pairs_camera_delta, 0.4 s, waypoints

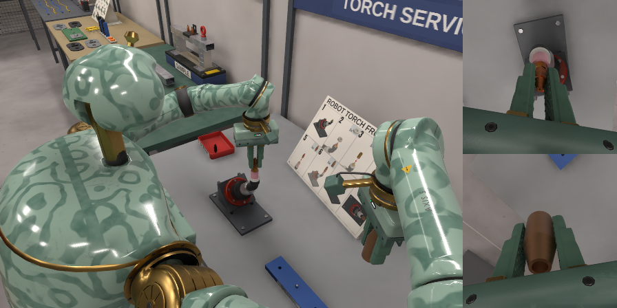R 241 160 565, 3 81 59, -5 -59 81, 29. L 66 25 919, 2 81 58, -99 10 -9, 12. Base. Camera 1626, -3 -81 -58

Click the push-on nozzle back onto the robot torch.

R: position x=-18 y=-20 z=+30 rotation rx=+0.0 ry=-2.1 rz=-1.9 grip=-10 | L: position x=+1 y=-8 z=-6 rotation rx=+0.0 ry=+0.4 rz=+0.3 grip=+20 | base forward=+0 left=+0 turn_left=+0.0
